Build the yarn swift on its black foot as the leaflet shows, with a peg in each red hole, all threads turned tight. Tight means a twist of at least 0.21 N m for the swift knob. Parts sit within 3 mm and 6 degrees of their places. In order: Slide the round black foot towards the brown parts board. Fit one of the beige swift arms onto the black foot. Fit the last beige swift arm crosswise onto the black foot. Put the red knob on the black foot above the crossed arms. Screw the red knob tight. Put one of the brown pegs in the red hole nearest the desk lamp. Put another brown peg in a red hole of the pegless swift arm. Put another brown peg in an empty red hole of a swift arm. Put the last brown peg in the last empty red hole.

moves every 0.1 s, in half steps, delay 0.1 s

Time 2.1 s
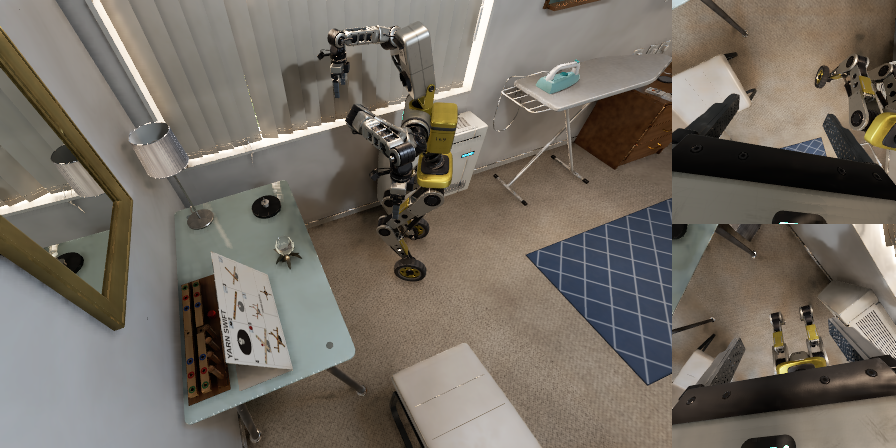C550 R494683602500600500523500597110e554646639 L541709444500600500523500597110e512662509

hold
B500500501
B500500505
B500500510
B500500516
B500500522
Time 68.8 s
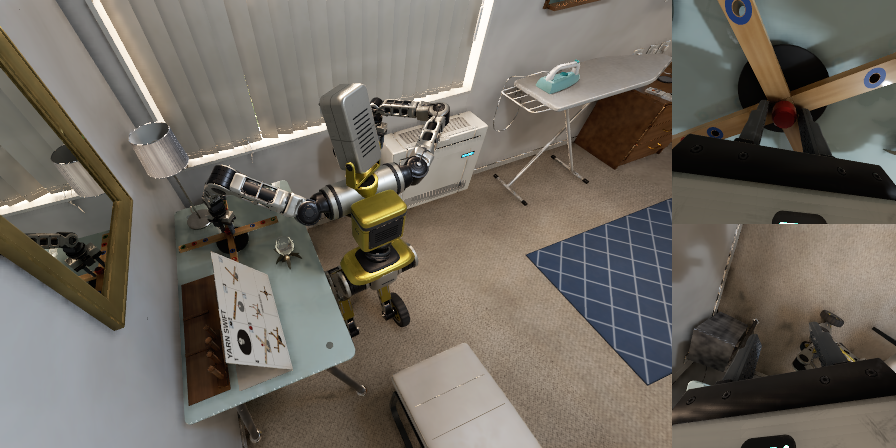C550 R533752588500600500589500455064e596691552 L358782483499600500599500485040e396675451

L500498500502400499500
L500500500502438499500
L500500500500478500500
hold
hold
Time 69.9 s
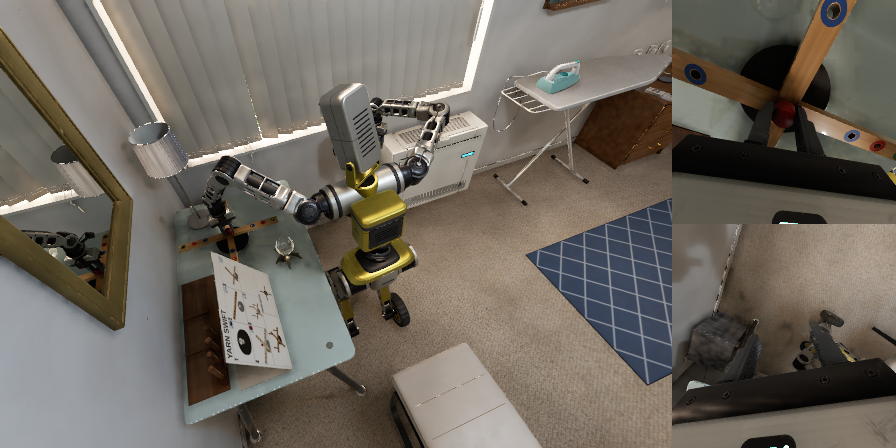C550 R533752588500600500589500455064e596691552 L358782483500600500586500551028e399673459

L500500500500584500500
L500500500500602500500
L500500500500604500500
L500500500500604500500
L500500500498604501500
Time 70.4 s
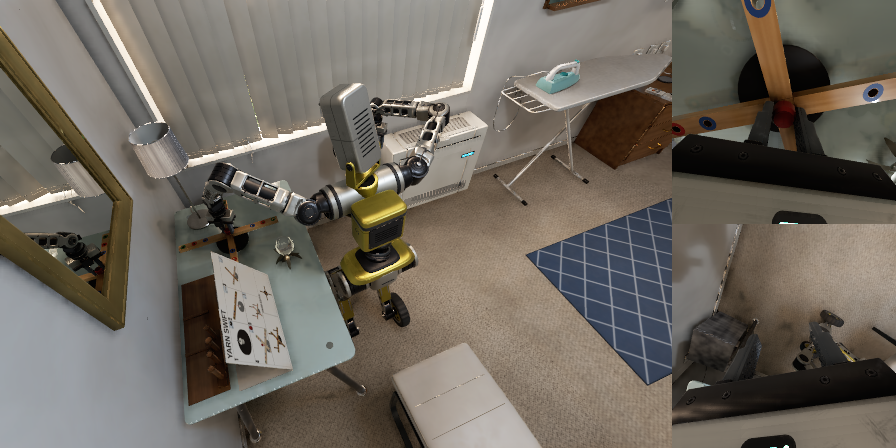C550 R533752588500600500589500455064e596691552 L358782483500600500598500481028e396675451

L499500498498604501500
L499500498499604498500
L499500498499604498500
L500500500498604501500
L498500501498606501500
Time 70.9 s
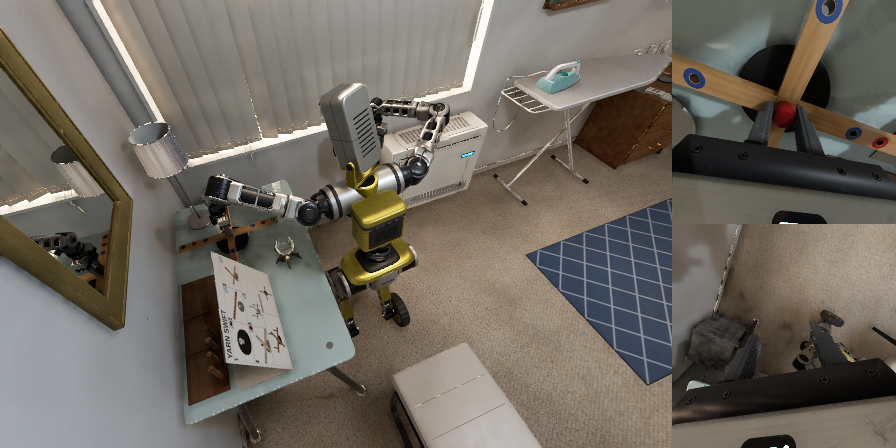C550 R533752588500600500589500455064e596691552 L358782483500600500538500408028e393679442

L498500501499606498500
L498500501499604498500
L498500501500604500500
L498500501500604500500
L498500501500604500500
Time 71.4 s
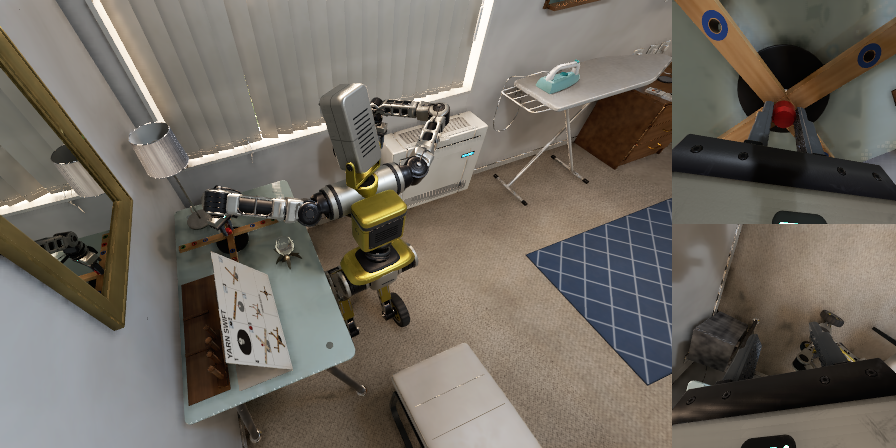C550 R533752588500600500589500455064e596691552 L358782483500600500444500417028e391685434

L498500501500606500500
L500500503500606500500
L500500503500604500500
L500500503500604500500
L500500503500606500500
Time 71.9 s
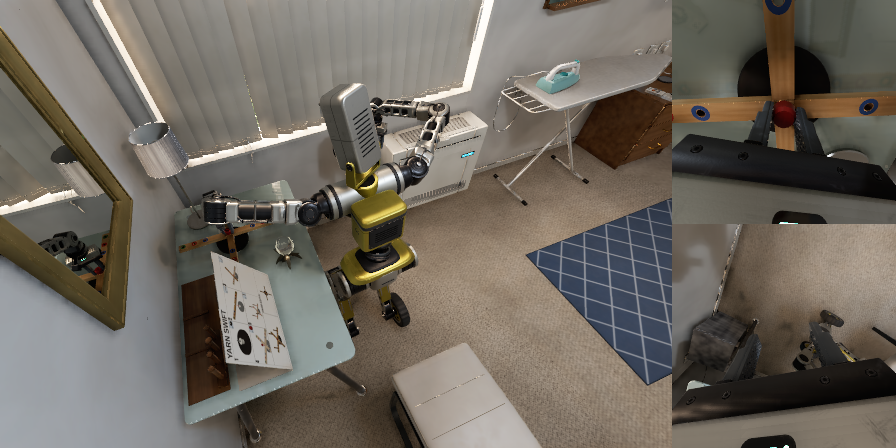C550 R533752587500600500589500455064e596691552 L358782482500600500400500502028e390691430

L501500502500606500500
L501500502500604500500
L501500502500604500500
L501500502500606500500
L501500502500606500500
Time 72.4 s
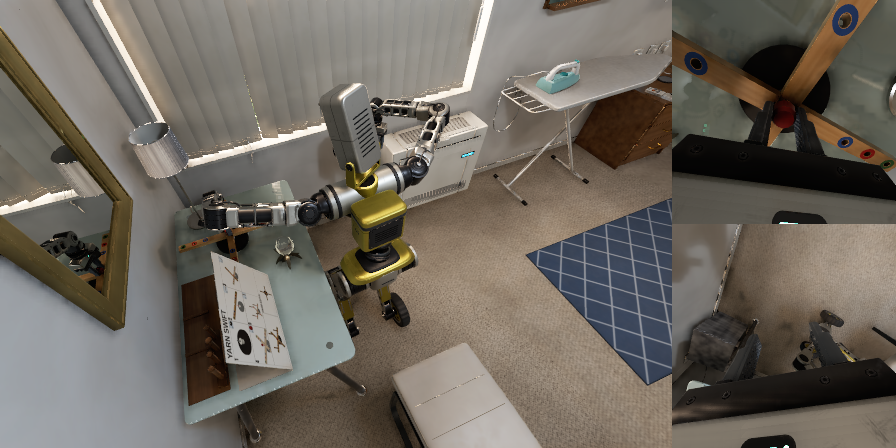C550 R533752588500600500589500455064e596691552 L358782483500600500447500585028e390694427

L501500502500604500500
L501500502500598500500
L503500500500562500500
hold
hold
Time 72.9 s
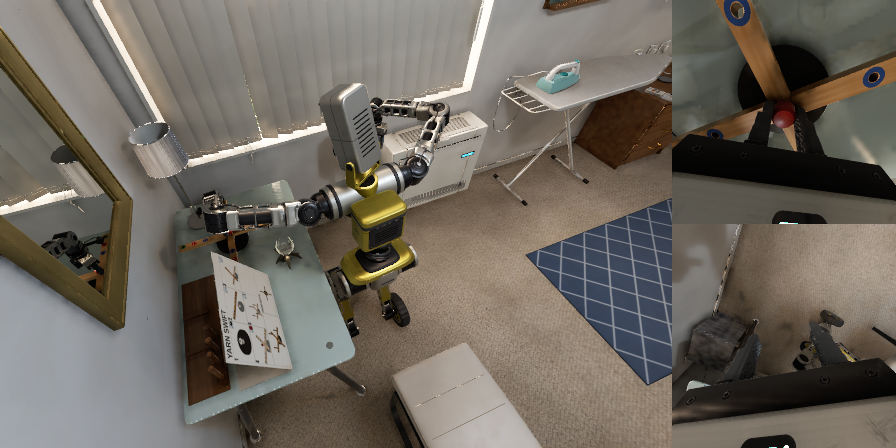C550 R533752588500600500589500455064e596691552 L358782483499600500529500596028e390696426

hold
L503500500500500500512
hold
hold
hold
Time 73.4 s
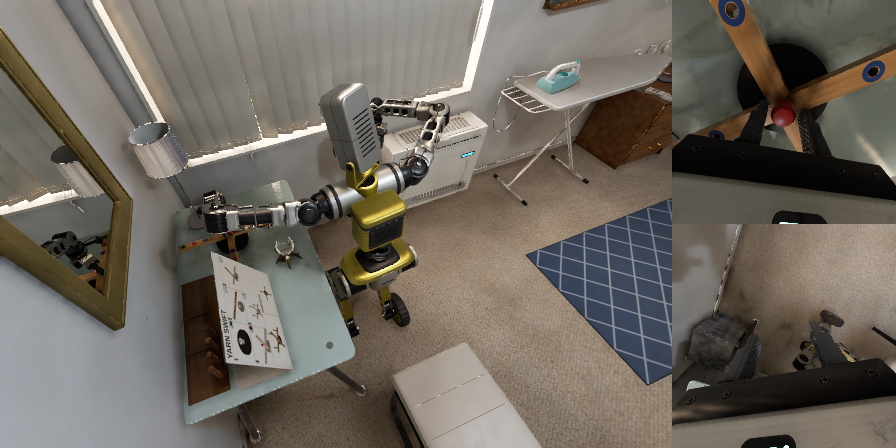C550 R533752588500600500589500455064e596691552 L358782483499600500531500595040e390696426

L499500498500474500500
L499500498500430500500
L498500501500402500500
L498500501500394500500e499496506
L500500500500392500500
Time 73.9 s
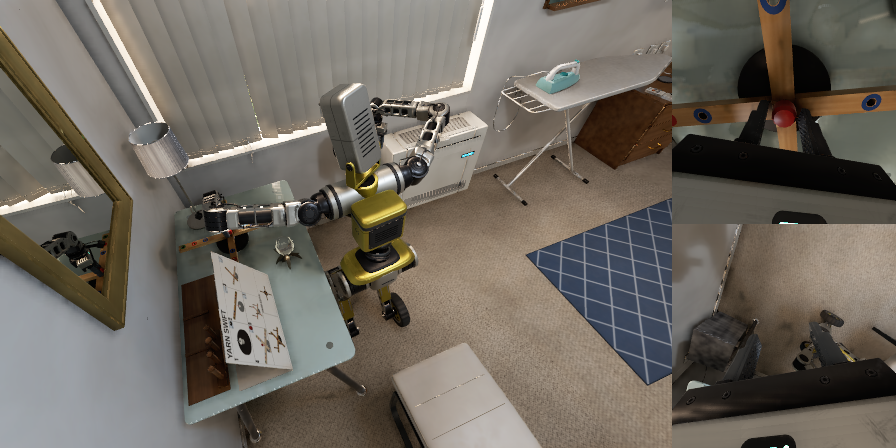C550 R533752588500600500589500455064e596691552 L358782483500600500487500599040e390695427

L502500499502390499500
L500500500501390502500
L500500500501392502500
L501500502500392500500
L500500500500392500500
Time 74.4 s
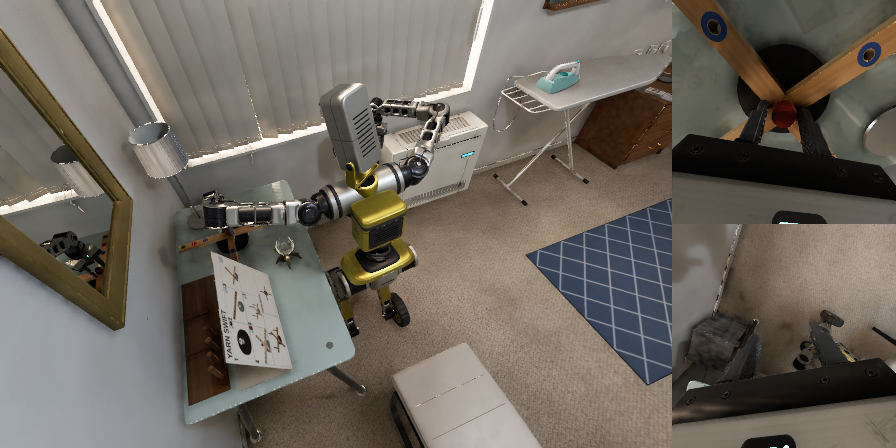C550 R533752588500600500589500455064e596691552 L358782483500600500409500541040e390693428

L500500500500392500500
L500498500501390502500
L500500500500390500500
L500500500500392500500
L500500500500392500500
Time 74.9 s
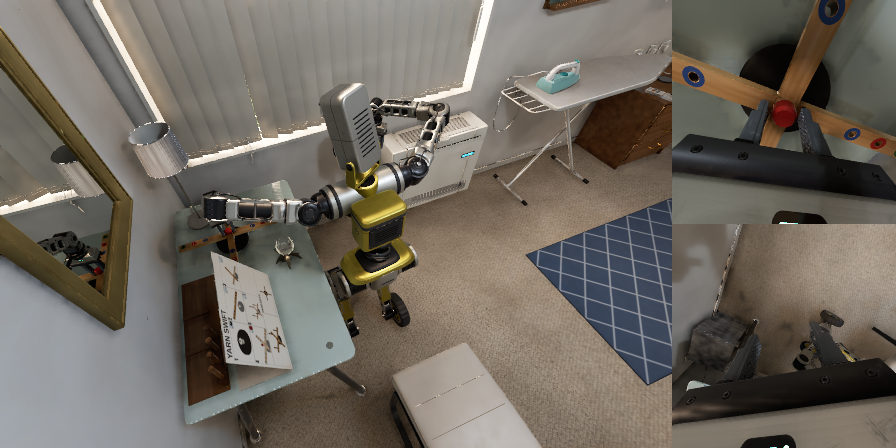C550 R533752588500600500589500455064e596691552 L358782483500600500418500442040e391688432

L500500500501392502500
L500500500500392500500
L500500500500392500500
L500500500500392500500
L500500500500392500500
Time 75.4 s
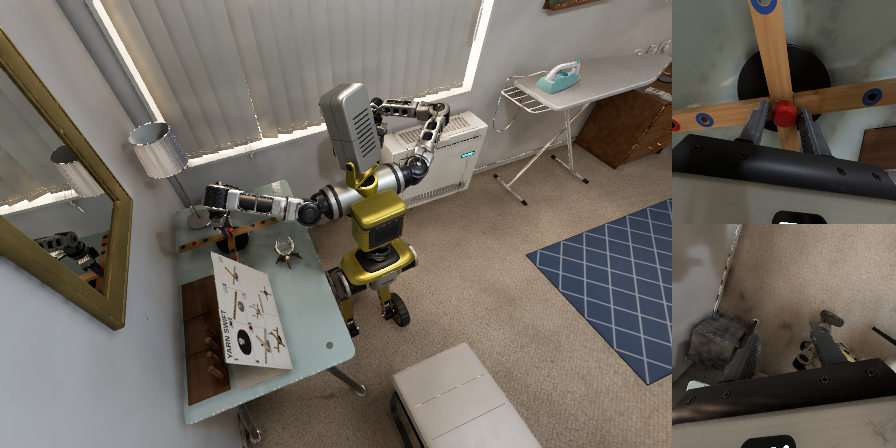C550 R533752588500600500589500455064e596691552 L358782483500600500507500400040e392682438

L500498500500390500500
L500500500500390500500
L500500500500392500500
L500500500500392500500
L500498500501392502500
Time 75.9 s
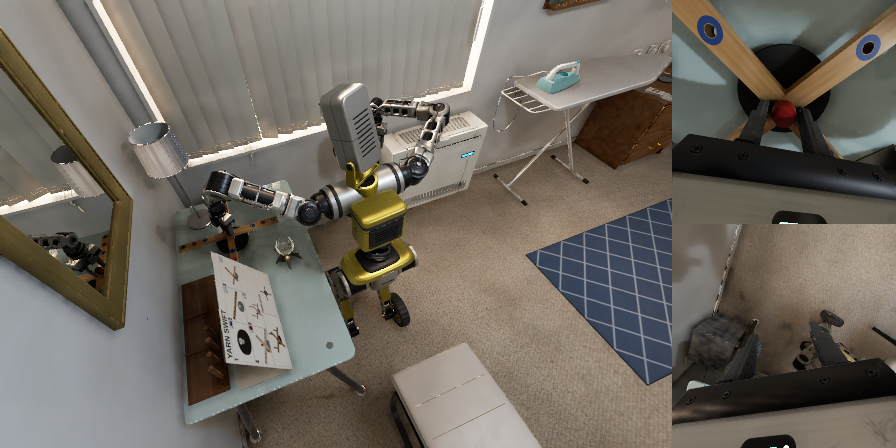C550 R533752588500600500589500455064e596691552 L358782483500600500589500455040e395677447

L500500500500392500500
L500500500500392500500
L498500501500392500500
L500500500500418500500
L500502500500462500500
